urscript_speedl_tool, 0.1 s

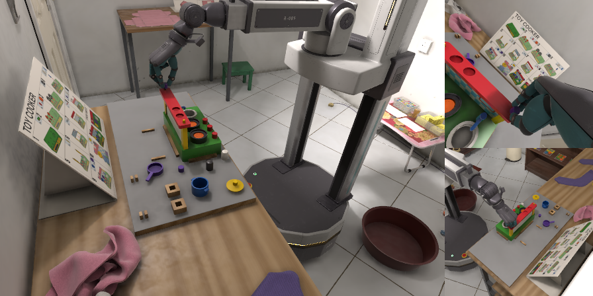R -174 454 930, 0 100 0, -87 0 -50, 10, tips 15 34 122, 23 59 122, 6 58 123, -8 28 64, -17 31 57. Base. Camera 1473, 2 61 79, 100 -4 0

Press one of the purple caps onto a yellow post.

speedl(in_tool([-0.001, 0.000, 0.014, 0.00, 0.00, 0.00]), a=5)
rq_move(255)
set_thumb([0.000, 0.000, 0.000])
set_index([0.000, 0.000, 0.000])
set_middle([0.000, 0.000, 0.000])
set_ring([0.000, 0.000, 0.000])
set_little([0.000, 0.000, 0.000])
set_base([0.000, 0.000, 0.00])
